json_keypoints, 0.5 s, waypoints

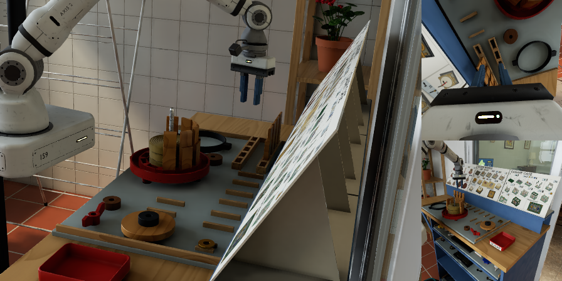R 589 310 207, 0 0 -100, -99 15 0, 30. Base. Camera 1110 -1098 604, -39 86 -33, 90 43 6
{"arm": {"points": [589.1, 309.7, 326.9, 614.1, 305.9, 206.9, 564.6, 313.2, 206.8]}, "base": [0.0, 0.0, 0.000]}

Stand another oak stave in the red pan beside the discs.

{"arm": {"points": [641.8, 348.4, 280.7, 667.9, 352.3, 161.0, 618.4, 344.7, 160.4]}, "base": [0.1, 0.0, 0.000]}
